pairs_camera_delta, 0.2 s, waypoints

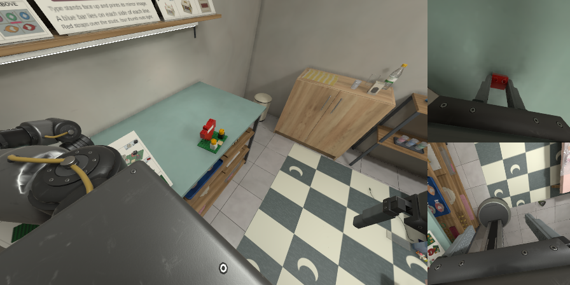R 323 177 242, -1 67 74, 77 48 -43, 110. L -555 146 689, -22 63 74, 16 -73 67, 31. Base. Head 40 47. Camera 644, 1 -67 -74

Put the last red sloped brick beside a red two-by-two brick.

R: position x=+0 y=+0 z=+0 | L: position x=+11 y=-40 z=-7 rotation rx=-2.6 ry=+8.4 rz=+10.0 grip=-30 | base forward=+0 left=+0 turn_left=+0.0
